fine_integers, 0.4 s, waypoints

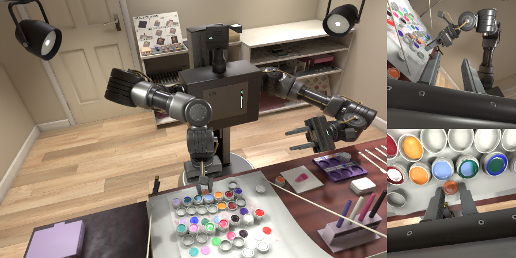R 517 -230 13, 0 0 -100, -3 -100 0, 26. L 536 62 151, -3 -100 0, -71 2 71, 37. Base. Camera 1029 -355 623, -81 17 -57, 26 96 -8
51709,-22969,1325,31411,-500,0,2611,53606,6201,15106,14689,-6349,5876,3734,0,0,0

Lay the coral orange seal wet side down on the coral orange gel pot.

51666,-22836,6225,31493,-510,-95,2314,53606,6198,15117,14692,-6348,5874,3734,-2,0,2
